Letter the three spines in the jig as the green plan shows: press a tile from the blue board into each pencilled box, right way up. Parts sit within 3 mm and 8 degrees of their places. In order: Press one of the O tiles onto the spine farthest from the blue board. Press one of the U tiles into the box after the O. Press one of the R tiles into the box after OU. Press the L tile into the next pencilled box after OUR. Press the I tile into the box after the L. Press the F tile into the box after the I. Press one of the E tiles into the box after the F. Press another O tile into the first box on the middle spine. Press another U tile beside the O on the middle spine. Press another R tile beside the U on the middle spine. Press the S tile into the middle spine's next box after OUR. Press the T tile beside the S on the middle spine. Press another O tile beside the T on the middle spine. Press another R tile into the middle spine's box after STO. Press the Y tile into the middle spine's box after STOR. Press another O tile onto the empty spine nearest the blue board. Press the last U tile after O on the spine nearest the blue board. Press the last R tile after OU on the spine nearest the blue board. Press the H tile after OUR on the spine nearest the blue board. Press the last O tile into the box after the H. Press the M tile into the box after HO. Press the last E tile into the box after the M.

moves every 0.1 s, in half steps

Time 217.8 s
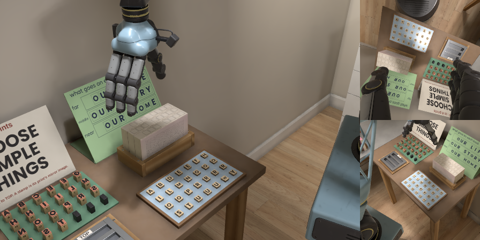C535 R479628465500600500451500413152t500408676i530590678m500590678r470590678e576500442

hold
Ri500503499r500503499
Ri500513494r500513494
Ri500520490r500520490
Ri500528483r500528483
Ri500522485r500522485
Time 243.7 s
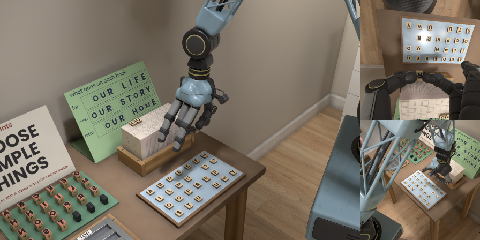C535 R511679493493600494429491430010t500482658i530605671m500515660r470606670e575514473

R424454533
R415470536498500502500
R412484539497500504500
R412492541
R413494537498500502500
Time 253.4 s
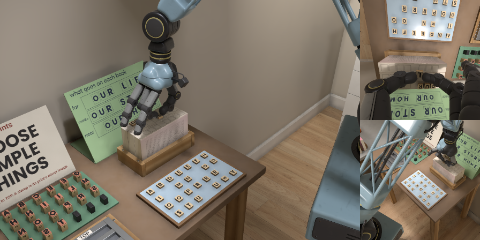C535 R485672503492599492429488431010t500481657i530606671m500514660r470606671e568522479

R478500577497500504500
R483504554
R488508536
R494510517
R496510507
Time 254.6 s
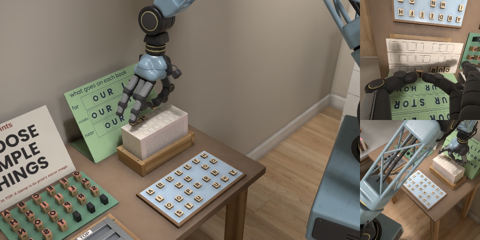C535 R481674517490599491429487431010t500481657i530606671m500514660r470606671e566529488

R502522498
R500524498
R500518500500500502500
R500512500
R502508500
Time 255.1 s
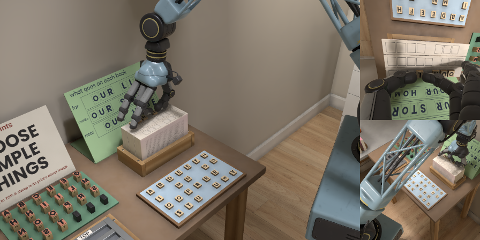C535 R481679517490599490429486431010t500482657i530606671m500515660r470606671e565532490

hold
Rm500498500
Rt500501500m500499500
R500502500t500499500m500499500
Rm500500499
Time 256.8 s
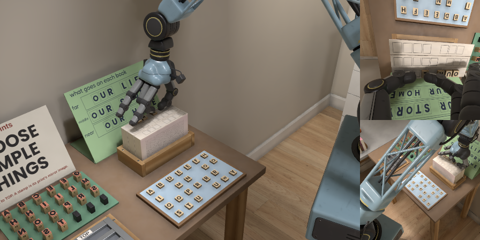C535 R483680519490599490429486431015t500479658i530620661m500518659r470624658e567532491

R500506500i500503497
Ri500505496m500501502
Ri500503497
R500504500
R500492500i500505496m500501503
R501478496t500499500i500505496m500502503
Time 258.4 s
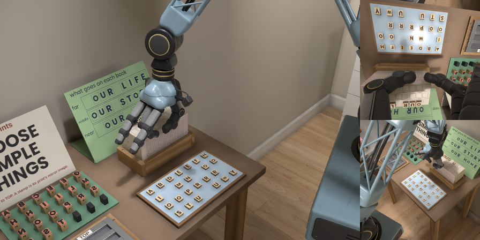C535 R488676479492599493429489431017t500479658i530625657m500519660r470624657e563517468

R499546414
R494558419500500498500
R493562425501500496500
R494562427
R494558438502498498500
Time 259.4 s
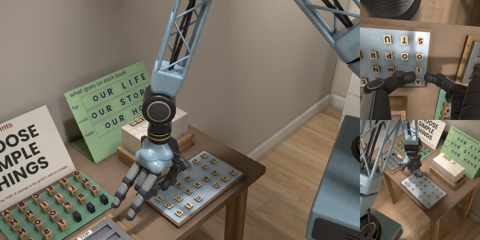C535 R486703450495600495429493430017t500479658i530625657m500519660r470624657e536527454

R500506500
R500504500
hold
hold
hold
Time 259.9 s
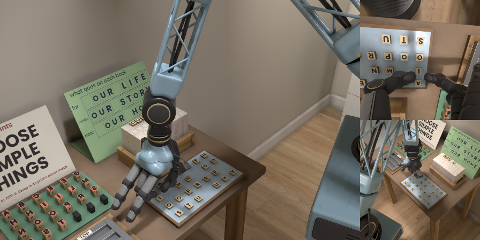C535 R486704450495600495429493430017t500479658i530625657m500519660r470624657e535528454

R500512502
R501526504
R500526502
R500518500t500502500m500498500
R500512498t500505500m500495500
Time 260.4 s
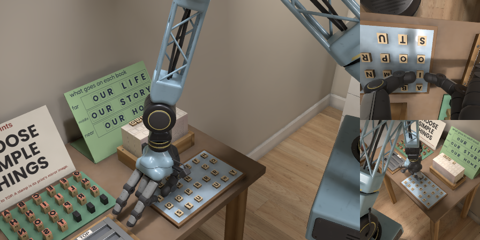C535 R486709450495600495428493430015t500480658i530625657m500518660r470624657e532532455

R500508500m500495500
Rt500504500m500495500
Rt500500499i500499501m500498498r500499501
Rt500501498i500496504m500496497r500494505
Ri500493506r500493506
Rt500502499i500493506m500495498r500492506
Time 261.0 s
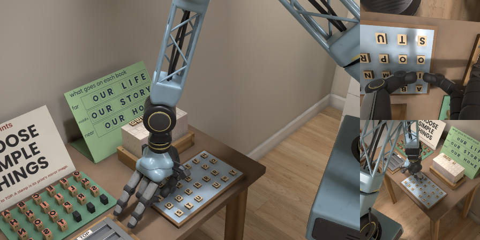C535 R486709450495600495429493430011t500482657i530622659m500516660r470621660e531532455

Ri500494505m500496499r500492506
Ri500495504r500492506
Rr500492505
R500500500r500493504
R500492500
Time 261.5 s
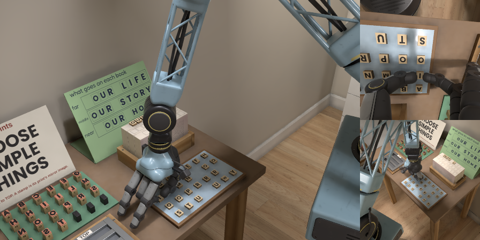C535 R486709450495600495429493430011t500482657i530614666m500516660r470608669e531532455

R500482502
R502466511r500499501
R502450519
R507436538498500502500
R507428557
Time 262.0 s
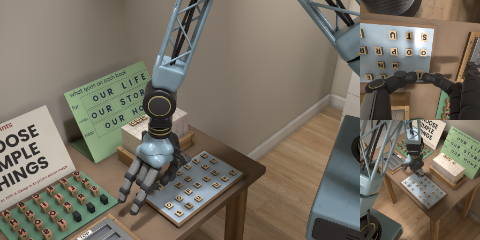C535 R487699455494600495429493430010t500482657i530614666m500515660r470606671e541525458

R508424569
R508424571498500502500
R508426573
R509432577496500501500
R503446586
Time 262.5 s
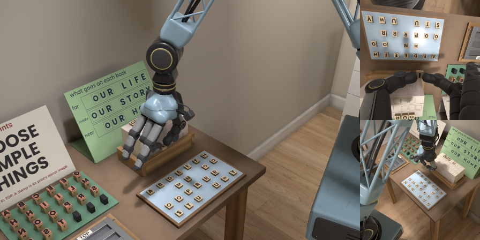C535 R489678474493600494429490430010t500482657i530614666m500515660r470605671e562516466

R497462595
R491480602498500502500
R489490604
R489494604498502502500
R488496600
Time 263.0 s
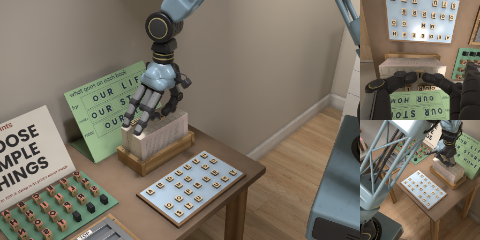C535 R488672501492599491429488431010t500482657i530614666m500515660r470605671e569521479

R489498592500500502500
R493500576
R493504554500500502500
R493508533
R496512518
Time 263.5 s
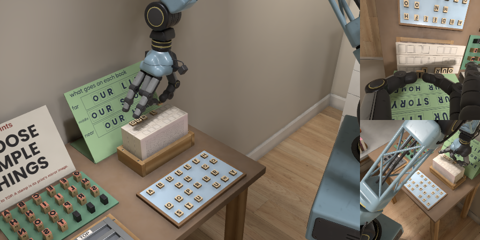C535 R485673520491599490429486431010t500482657i530614666m500515660r470605671e570528489

R496510507
hold
R500504500
hold
hold
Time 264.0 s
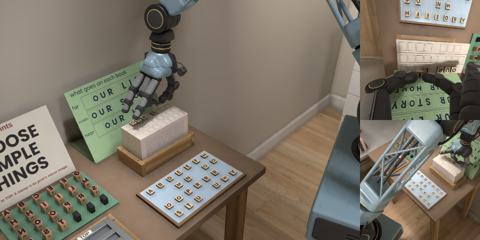C535 R485674521490599490429486431010t500482657i530614666m500515660r470605671e570529490

hold
R500512498
R501524496
R501526496
R500518500
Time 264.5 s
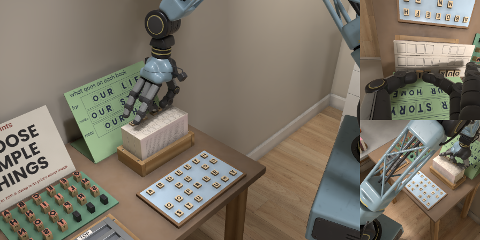C535 R485679520491599490429486431010t500482657i530614666m500515660r470605671e568531491

R502510500
R500506500
R500504500
hold
Rt500501500m500499500
Rt500499500m500501500
hold
Rt500498500m500502500
Rt500498500m500502501
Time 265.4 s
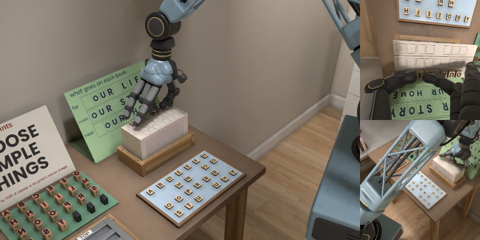C535 R485680520490599490429486431011t500481657i530614666m500515659r470605671e568532491

Rt500498500m500503501
R500494500t500499500
R502488500m500503502
R509490508i500503498m500502501r500505497
R515498515i500507495r500512492
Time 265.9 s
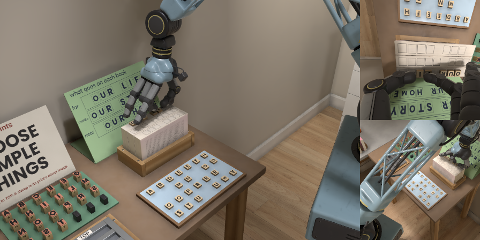C535 R486678521490599490429487431015t500479657i530615665m500518660r470606670e569531491

R512510513i500506495r500515490
R503516505i500506495r500512491
Ri500505495r500508494
hold
R502506500i500502498m500501502
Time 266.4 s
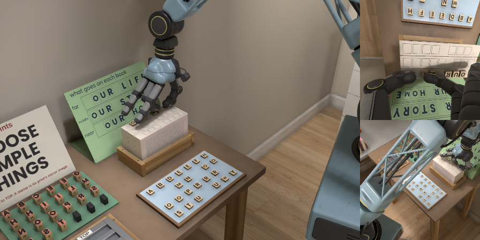C535 R487680522490599490429486431016t500479657i530620661m500518658r470623658e569532492

Ri500503497r500501499
R500504500i500503497m500501503
R500492500i500505496
R502478498t500499500i500503497m500502503
R513466484i500505496m500501501
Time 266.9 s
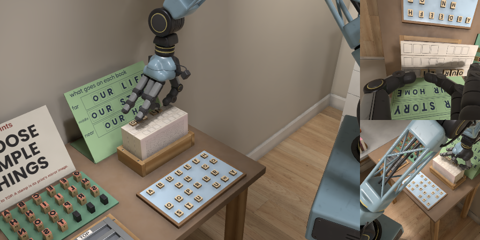C535 R488677522490599490429486431017t500479657i530620661m500520661r470622659e570531491

R529462467502500498500i500505496m500500499r500503497
R548476446
R559492430503500496500i500503497
R567500424503500496500
R565506421503500496500
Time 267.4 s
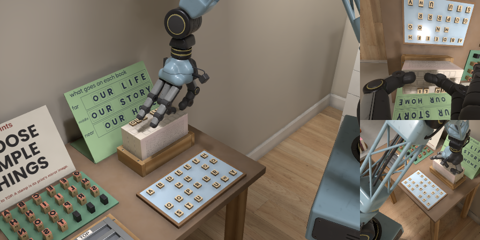C535 R502673505492599494429490430017t500478657i530624657m500519660r470622659e576518480

R560528428503500496500r500504496
R549554439503500495500
R534576454
R521588468503500496500
R514584480503500495500
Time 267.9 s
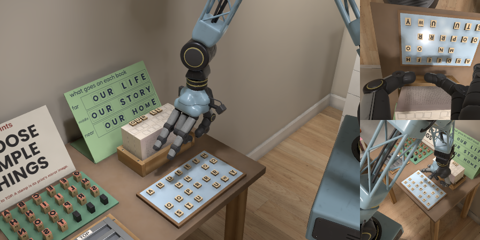C535 R513691492495600496428494430017t500478657i530624657m500519660r470622659e569519476

R507572485
R504554491503500496500
R505538495
R501522496
R500514500502500500500
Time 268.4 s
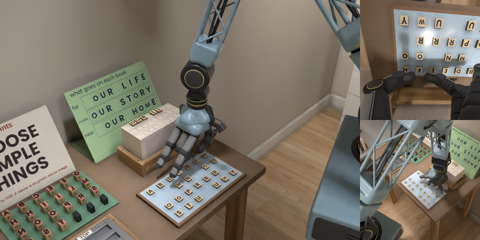C535 R514703490498600497428497430017t500478657i530624657m500519660r470622659e557526478

hold
R500504500
hold
hold
hold
R502514498
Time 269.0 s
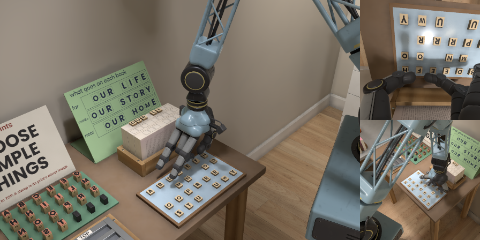C535 R514703490498600498428497430017t500478657i530624657m500519660r470622659e556527478

R504526499
R502526500
R500518500t500501501m500498500r500503498
R502512500t500505501m500495500
R500508500t500504501
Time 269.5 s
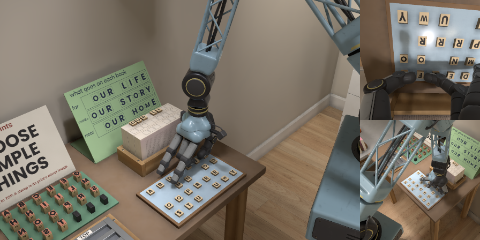C535 R514708490498600498428497430014t500480657i530624657m500518660r470624658e553531479

Rt500503501m500495500
Rt500503501m500500499
Rt500499501m500498499r500500501
Rt500500499i500494505m500496498r500494505
Rt500499500i500493506r500493506
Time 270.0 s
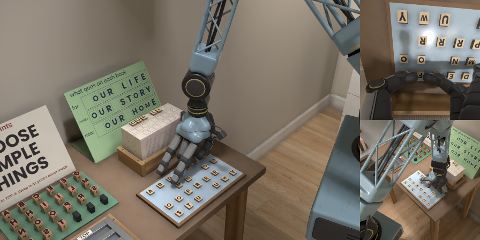C535 R514709490498600499428497430010t500483657i530623658m500516660r470624658e552531479

Ri500492506m500495498r500492506
Rt500501500i500492506r500498502
R502506500i500492506
Ri500492506r500502499
R502498500
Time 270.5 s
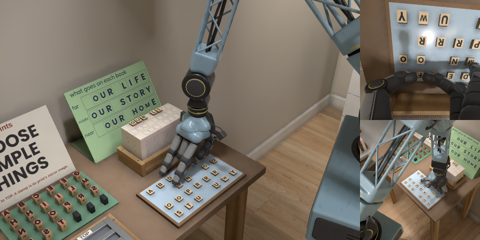C535 R514709490497600498428497430010t500482656i530618663m500515660r470614666e553531479

R500486500
R499466504500500500500i500492505
R496442507500500502500t500502499i500493505m500497499r500499500
R493418515498500502500
R492404521498500502500i500496502r500498502
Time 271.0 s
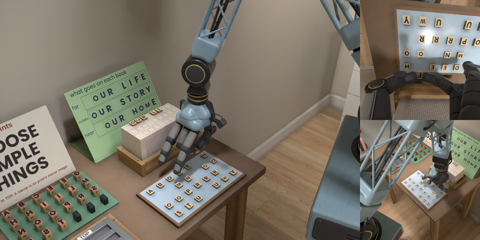C535 R513697492497600497428496430010t500482657i530608670m500515660r470612667e563523478

R487398526495500503500t500503499i500498501r500494503
R481400533495500503500
R465420550495500503500r500497502e545482499
R448444567495500503500r500498501e518506520
R435470581495500503500e499530543
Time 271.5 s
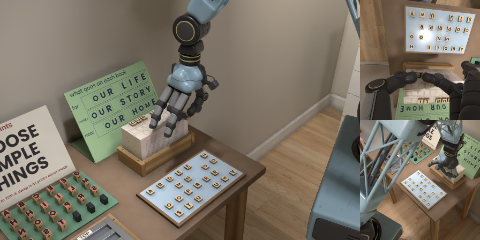C535 R506673503494600495429492431010t500482657i530606671m500515660r470608670e577516476

R433488586495500503500e487542553
R439498577495500505500e482546549
R448502563e483540542
R463506543499500504500e487532532
R476510530499500504500
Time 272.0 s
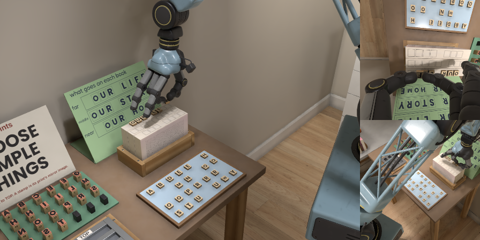C535 R491672522491599491429487431010t500482657i530606671m500515660r470605671e573527488

R487510516
R494510507
hold
R500504500
hold
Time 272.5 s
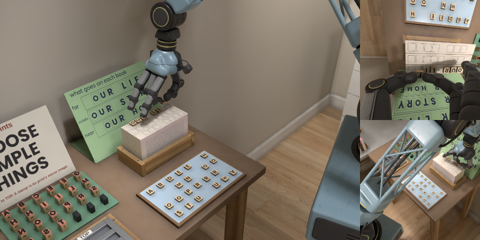C535 R489674524490599490429486431010t500482657i530606671m500515660r470605671e572529491

hold
hold
R500512498
R498524498
R498524500
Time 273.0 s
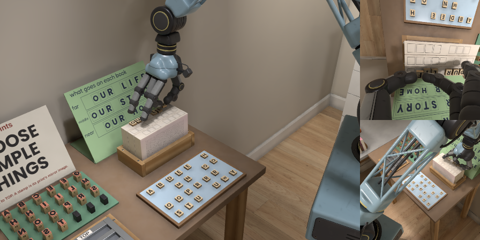C535 R489678524490599490429486431010t500482657i530606671m500515660r470605671e571530492

R500516500
R502510500
R500508500
hold
Rt500502499m500497499
Rt500501500m500499500
Rt500499500m500500501
Rm500501500
R500504500t500498500
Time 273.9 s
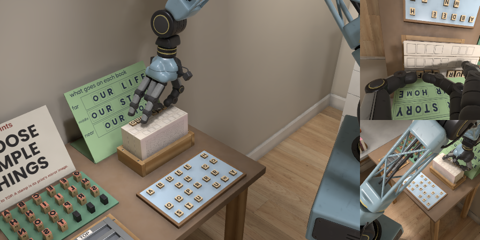C535 R489680524490599490429486431010t500482657i530606671m500515659r470605671e570532492

Rm500502501
Rt500498500m500503501
Rt500499500m500504502
hold
R500494500m500504502
R500488500m500504503
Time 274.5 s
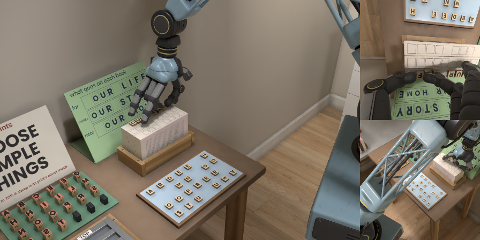C535 R489679524490599490429486431015t500480657i530606671m500518660r470605671e571531492

R509492508i500502499m500503501r500502499
R515500515i500510493m500500499r500511493
R512510513i500514490m500499499r500513491
R504514503i500514490r500513491
R500510500i500510493r500510493
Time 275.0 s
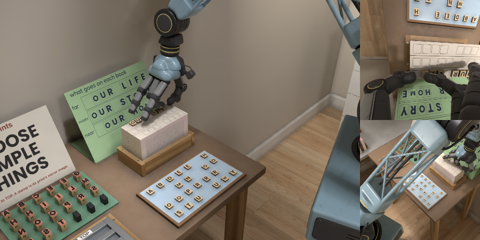C535 R491680526490599490429486431016t500479657i530619662m500519659r470617663e572532493

hold
R502506500m500500502
Ri500501499r500501499
R500504500i500502498m500500503
R502492500m500500503
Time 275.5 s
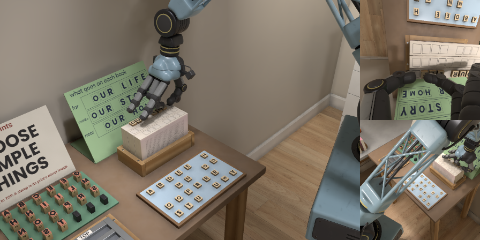C535 R491680526490599490429486431016t500479657i530622660m500519659r470622660e572532493

R503478496t500499501m500501503
R510466480i500503497r500503497
R523462458500500498500t500499500m500500499
R538476432503500496500i500504496
R546492415r500504496
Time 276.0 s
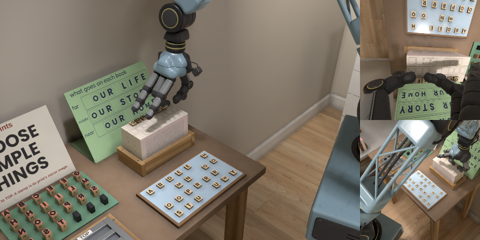C535 R497673515491599492429488431017t500479658i530621660m500519661r470622660e576523486

R550502406500500498500
R550508406501500496500i500505496
R540530412
R527554420503500496500i500503497
R513576435
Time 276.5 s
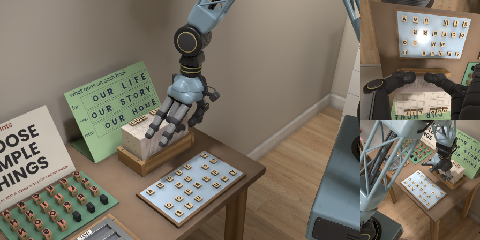C535 R507679493493600494429490431017t500478658i530625657m500519660r470622660e574516475

R504586450501500496500
R501584464501500496500
R499574473502500498500
R499554484502500498500
R499536494502500498500
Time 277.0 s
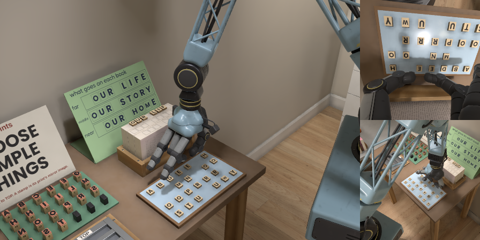C535 R507701484496600495428493431017t500478658i530625656m500519660r470622660e557525476

R500522500
R500512500
R500506500
R500504500
hold
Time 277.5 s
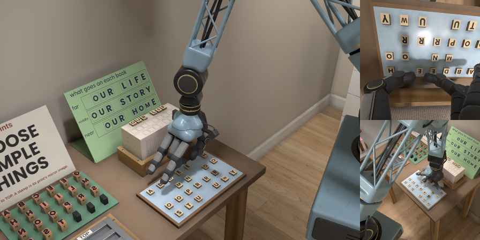C535 R507704484496600495428494431017t500478658i530625656m500519660r470622660e554528476

hold
hold
R500514498
R500526498
R498526500
R498518500t500502500m500498499r500503497
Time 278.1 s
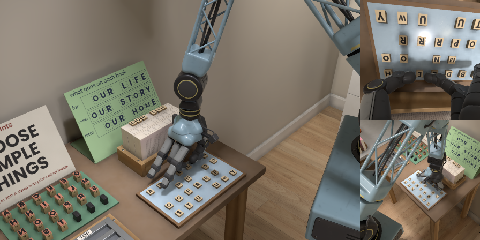C535 R507708484496600495428494431017t500478658i530625656m500519660r470622660e551531477

R500512500t500505500m500495499
R500508500m500495500
Rt500504500m500495500
Rt500499500i500499501m500499500r500503497
Rt500501499i500494505m500497498r500500499
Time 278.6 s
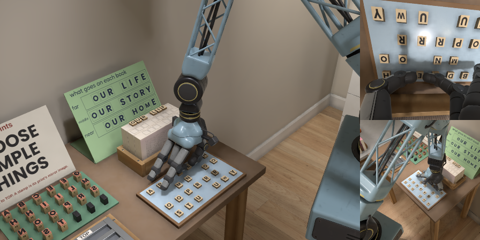C535 R507709484495600495428494431011t500481658i530625657m500516660r470620661e549532478

Ri500493506r500497502
Rt500502499i500493506m500496499r500497503
Ri500492506r500499501
Rt500502499i500492506r500500499
Ri500492505r500499501
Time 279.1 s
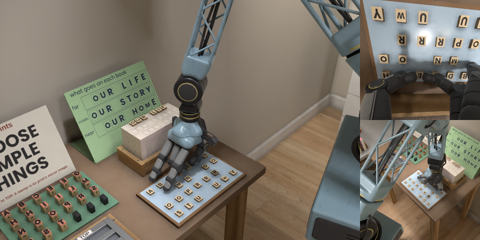C535 R507709484495600496428494431011t500481658i530613666m500515660r470614666e549532478

R502500500i500493504r500498501
R502494500i500494503r500495503
R502484500i500497502m500496498r500498501
R501466504
R500450508t500502499i500499501
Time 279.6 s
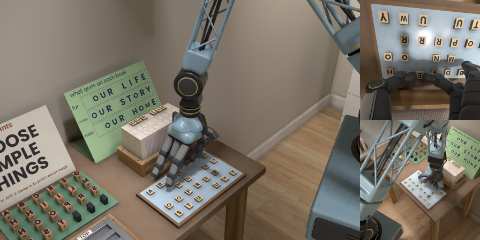C535 R507705484496600496428494431010t500482657i530606670m500515660r470607671e552529477

R502432519498500502500
R503418527
R503410533498500502500
R501410537497500504500
R496416548
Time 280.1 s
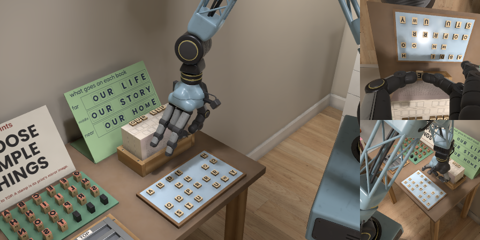C535 R508681492493600495429491431010t500482658i530605671m500515660r470607671e571517475

R490428561496500501500
R473454574496498501500
R462476584497500504500
R459490590
R458496587498500502500
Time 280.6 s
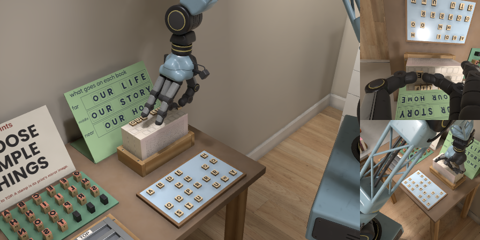C535 R500672514492599492429488431010t500482658i530605671m500515660r470607671e578519482

R462500578498500502500
R468502565
R477506544499500504500
R484510527
R493512515
